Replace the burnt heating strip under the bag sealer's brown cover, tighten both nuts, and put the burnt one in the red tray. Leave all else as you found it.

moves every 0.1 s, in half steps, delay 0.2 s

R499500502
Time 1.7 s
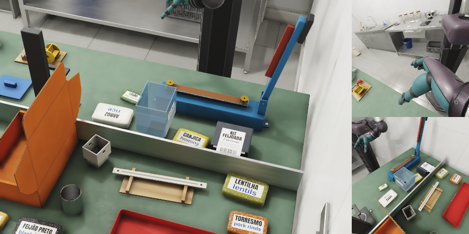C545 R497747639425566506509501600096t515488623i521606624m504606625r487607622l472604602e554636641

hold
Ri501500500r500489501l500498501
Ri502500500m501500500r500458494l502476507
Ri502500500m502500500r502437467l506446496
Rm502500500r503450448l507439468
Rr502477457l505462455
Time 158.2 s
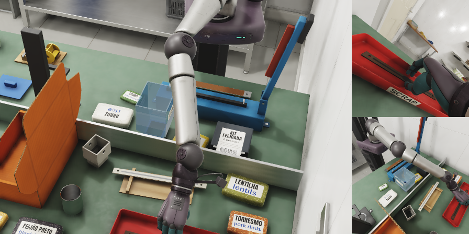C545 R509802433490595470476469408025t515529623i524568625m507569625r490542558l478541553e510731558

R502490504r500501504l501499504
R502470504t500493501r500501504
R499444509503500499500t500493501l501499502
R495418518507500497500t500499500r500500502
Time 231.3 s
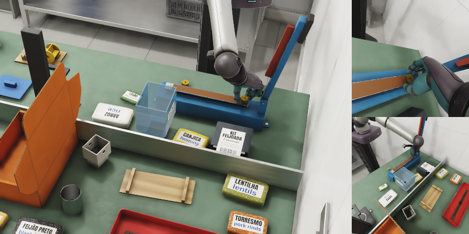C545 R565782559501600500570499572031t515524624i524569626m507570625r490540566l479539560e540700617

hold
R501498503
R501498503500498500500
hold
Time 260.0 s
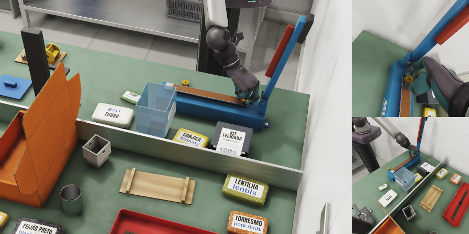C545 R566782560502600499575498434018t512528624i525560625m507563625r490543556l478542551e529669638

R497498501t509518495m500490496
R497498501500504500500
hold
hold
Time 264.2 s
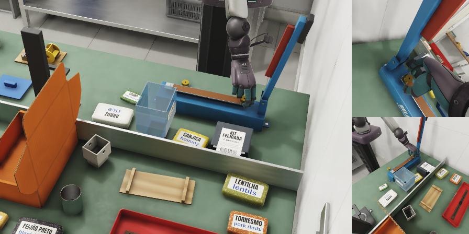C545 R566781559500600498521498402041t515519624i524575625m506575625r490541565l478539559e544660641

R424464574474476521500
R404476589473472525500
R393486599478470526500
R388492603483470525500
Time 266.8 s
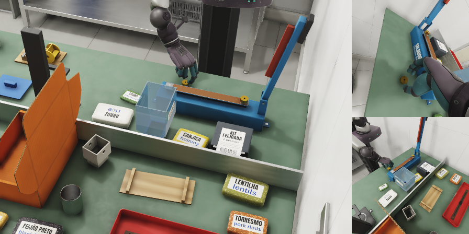C545 R517798602501600499573498432035t515522624i524573625m506572625r490540566l478539559e483684680

R503532502t500504500i500499500m500498500
Rt500498501m500500501r500500501
hold
Rm500501500
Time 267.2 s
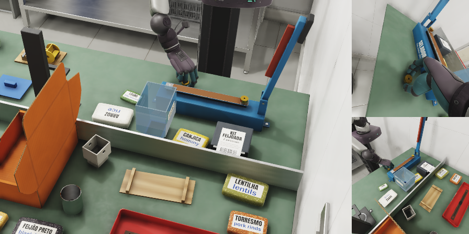C545 R517803602501600499573498432031t515525624i524571625m506570625r490541566l478539559e481688678

R501500503t500499500
hold
Rt500506500i500496500m500495500
hold
Rt500506500i500496500m500495500
Rt500506499i500496500m500495500
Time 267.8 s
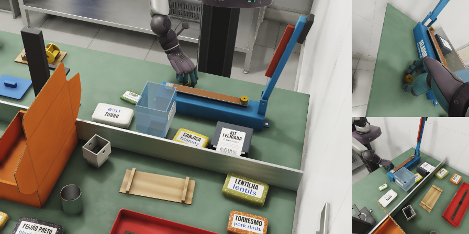C545 R517804602501600499573498432029t515525625i524569625m506569625r490540567l478539559e481688678

Ri500496500m500495500
Rt500500499i500496500m500500499
Rt500503499i499500500m500498499r500500499
Rt500508498i499499499m500497498r500500498l501500499
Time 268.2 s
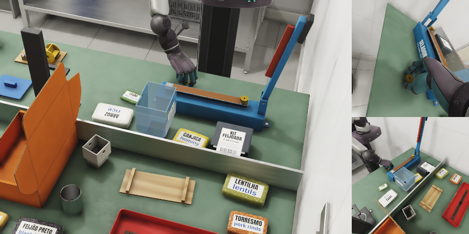C545 R517804602501600499573498432021t515528625i524565625m506565626r490540567l478539559e481688678

Rt501512498i499498499m500495499r500500497l501500497
Ri500496499r500500497
Rm500494498r500500497l501500497
R502488501r500500497
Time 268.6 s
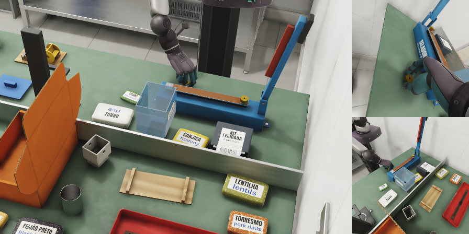C545 R517804602501600499573498432020t515530624i523565625m506565625r490540564l479539558e481689678

R502478501i499495499r500500497l500500498
R502470501
R502468501t501510497r500501497l500500498
R502476501l500501498
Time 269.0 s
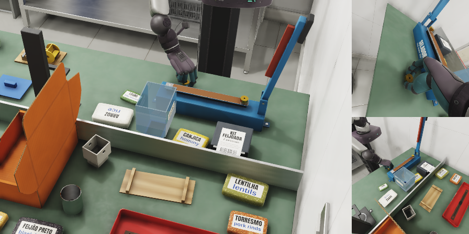C545 R517802602501600499573498432020t515530625i524565625m507565625r490540561l479540555e482687679

R502484501t501511497r500501497l500501498
Rl500501498
hold
Rr500501499l500501499
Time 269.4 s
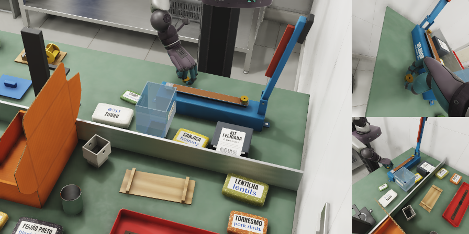C545 R517799602501600499573498432020t515530624i524565625m507565625r490541558l478540552e483685679

hold
R501496503
R501484503496496502500r499502499
R502466504489492505500
R502438504483486508500
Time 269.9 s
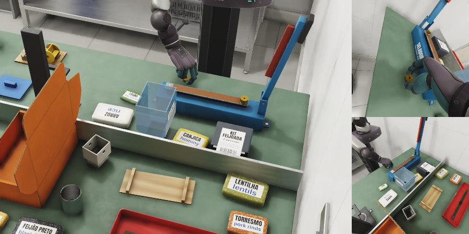C545 R517798602501600499573498432020t515530624i524565625m507565625r490542556l478542551e483684680

R503412507476480510500
R499390502474474514500
R496380492477472513500
R479394464485470512500
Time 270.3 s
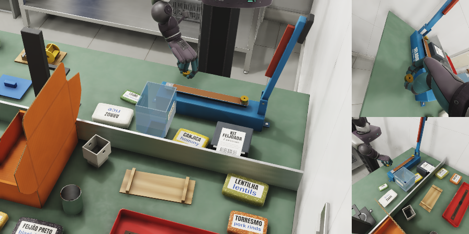C545 R517788602497599488579495439020t515530624i524565625m507565625r489543556l478542551e484679688

R464420432494470508500
R448450405508468503500
R441474388517468497500
R439496389523470494500
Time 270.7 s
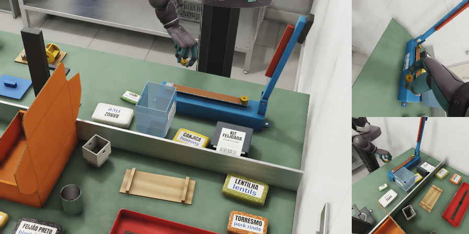C545 R513774594494598482588496452020t515530624i524565625m507565625r489543556l478542551e486676687

R446510401527474492500
R461524428524480492500
R477534458521486495500
R491528482
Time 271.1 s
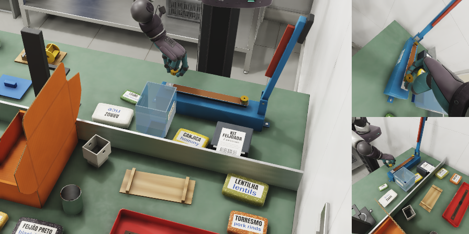C545 R504774579500600494594498465020t515530624i524565625m507565625r489543556l478542551e486686668

R496518495506496499500
R500506500
hold
hold
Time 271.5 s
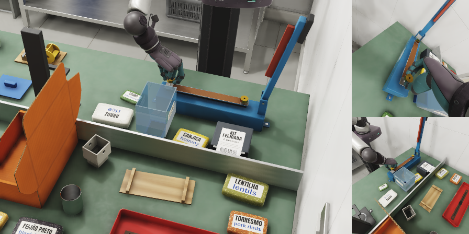C545 R503778577502600499595498469020t515530624i524565625m507565625r489543556l478542551e486691662

R502502501
R499506502
R499510502
R499512502
R502516501
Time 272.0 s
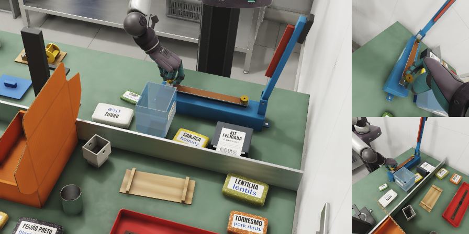C545 R503779577502600499595498469020t515530624i524565625m507565625r489543556l478542551e486692661

R502518501
hold
hold
hold
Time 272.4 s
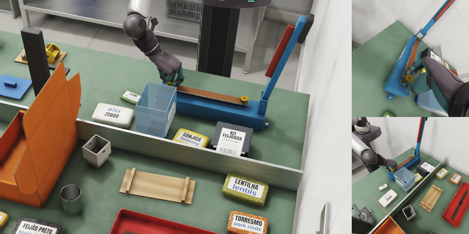C545 R503781576502600499595498469020t515530624i524565625m507565625r489543556l478542551e486693661

R502500501
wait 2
R502500501500524500500t501515496i499493498m499492498
R502500501500552500500t501516495i499492497m499492497
R503498502500590500500t501517494i499491497m499492497
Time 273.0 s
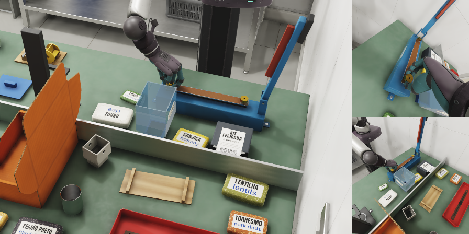C545 R503782576502600499595498469020t515530624i524565625m507565625r489543556l478542551e486693661

R503498502500616500500t501517495
R503498502500634500500t501512497i499495499m500495499
R503498502500642500500
R503500502500644500500t502515496i499495499
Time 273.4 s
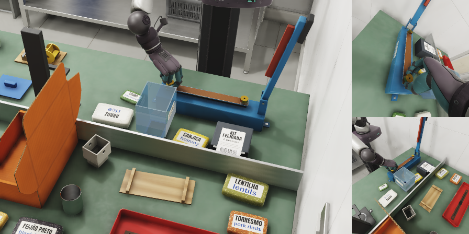C545 R503782577501600499573499431019t515530624i524563625m505563625r489543556l478542551e488683668

R503500502499640502500t503518495i499494498m500494498
R501500503499626502500t503519494i499494498m500493497
R501498503498610503500t504519494
R501498503498596503500
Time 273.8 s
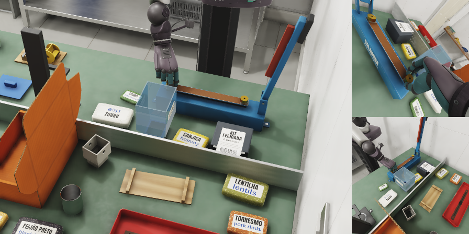C545 R503782577501600500508500400018t513529624i524562625m506563625r489543556l478542551e505665663

R499498502499586502500
R500498500501576503500
R500498500501568503500t504517495i498492498
R502500501501562503500
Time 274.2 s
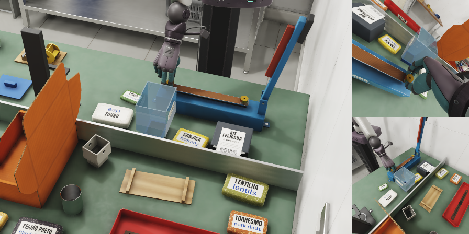C545 R503782577500600499458499409018t514531624i524564625m506564625r489543556l478542551e531658649

R502500501501558503500
R500500500502560501500
R500500500502562501500
R501498498501566503500
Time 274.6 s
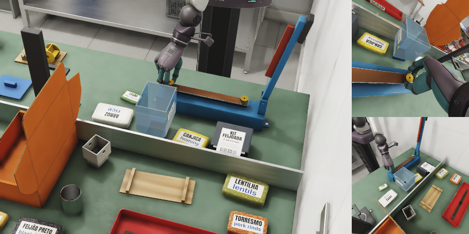C545 R503782577500600499431499428018t516531624i524565625m506564625r489543556l478542551e559662638

R501496498501570503500
R502496497501578503500
R501496498501594503500t500517495i498490497m500494498
R501496498501610503500
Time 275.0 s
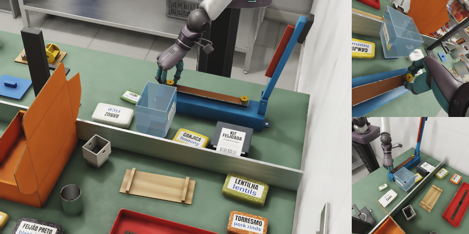C545 R503782577500600499410500456018t517530624i524565625m506563625r489543556l478542551e592684629

R501496498502626504500
R500496500503634502500e482640462
R501498503505624503500
R501496503505606503500
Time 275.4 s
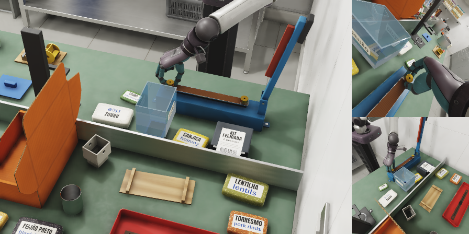C545 R503782576500600499401500510018t514530624i524563625m506563625r489543556l478542551e602711624

R499496504503570502500
R499496504504540501500
hold
R499498504503506499500
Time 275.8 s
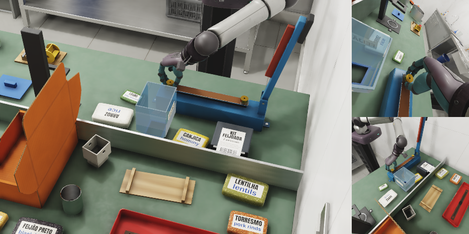C545 R503782576498600500419499559018t514530624i524563625m506564625r489543556l478542551e594718620

hold
hold
R501498503501498498500t503513496i499494498m500495498
R501498503501492498500t501504499i500498499m500499499
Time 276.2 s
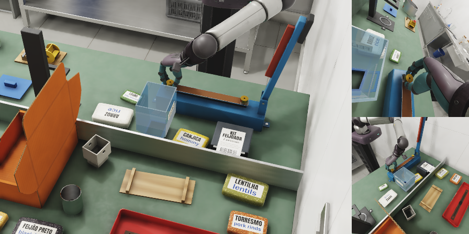C545 R503782576498600500422498563019t514530624i524563625m506563625r489543556l478542551e593719619

R501498503501470498500t500499500i500501500m500501500
R501498503502442501500t500497500i500504500m500504500e547486524
R501498503500408500500t500496500i500505500m500505500e563466535
R501498503500382500500
R501498503500372500500i500501500r500499502l500500501
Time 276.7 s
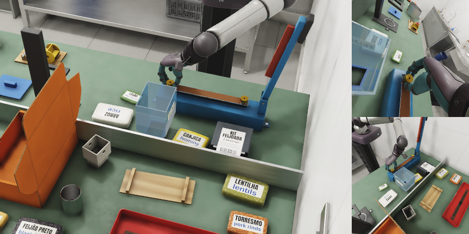C545 R503782576499600500413499549024t514527625i524566625m506566625r489543556l478542551e598716622

R499500504501372503500r500498504l501498503
R499500504501386503500t501500500i499500500r501496505l501498505
R499500504499404504500r500499506l500499503
R499498504499422502500r500500504l500500502
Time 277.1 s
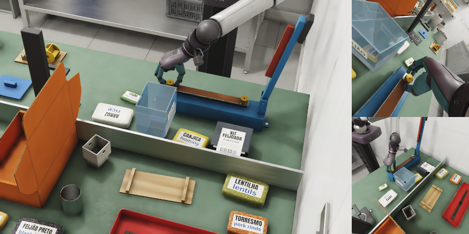C545 R503782576500600500401500487029t514525624i524568625m506569625r490542559l478540553e600697627

R499498504499432502500r500501503l500500502e351346535
R501498503499438502500r500500502
R499496502499440502500r500500502
R500494500499442502500m501500500l501500502
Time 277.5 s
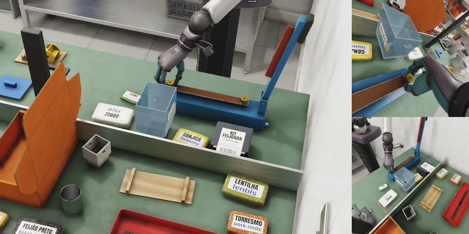C545 R503783577500600500415500447029t515525624i523569625m506569625r490541564l478540557e580673632

R501490498497444501500m501499500
R502490497497444501500i500500501
R503488495496444499500
R506490494497442498500
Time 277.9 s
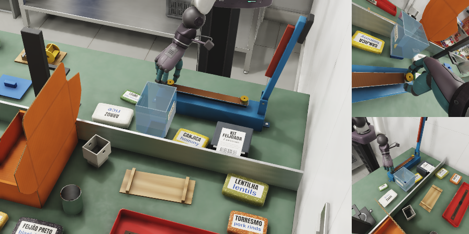C545 R502783578499600500434499425030t515525624i523569625m506570626r490541565l479540559e548659642

R509492494497434498500m501498499l500499501
R509494497498422499500
R502496501498414499500m500500499
R499496502498396499500m500501500e327564593
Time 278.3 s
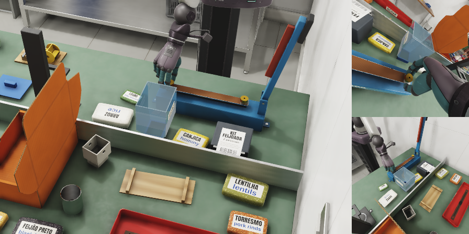C545 R503782577499600499460499408029t515525624i523569626m507569625r490541565l479539559e524658653

R499496502499378497500r500499501
R497496501498364496500
R496496502498356496500
R495498504498352496500
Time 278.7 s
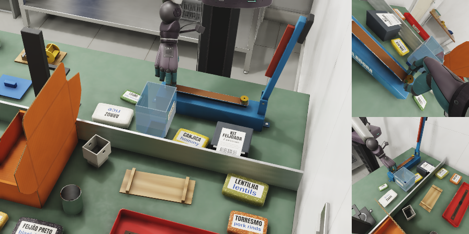C545 R504782576499600500513500401029t515525624i523569626m507569625r490540566l478539560e500668665

R497500505499350497500e442616464
R498504506499350497500
R503504507501352498500
R503504507502364497500
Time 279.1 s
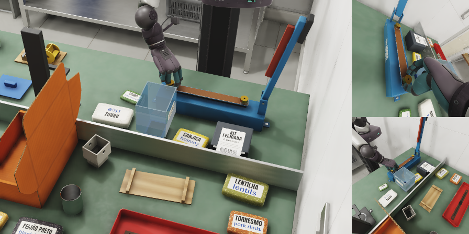C545 R503781576500600498578499437030t515524625i523569626m507569625r490540566l479539560e488685664

R504502508504382498500
R504502508504416498500
R506502506
hold
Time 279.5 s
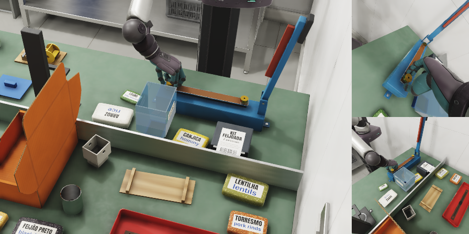C545 R502781576502600499600498501030t515524625i523569626m507569625r490540566l479539560e491697651

hold
hold
hold
hold
